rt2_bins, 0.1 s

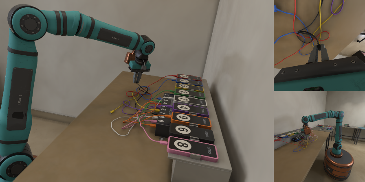R 592 379 97, -9 24 -97, -94 -35 0, 12. Camera 495 -807 513, 8 92 -37, 99 -5 10

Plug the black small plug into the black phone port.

0 125 121 131 128 129 104 255
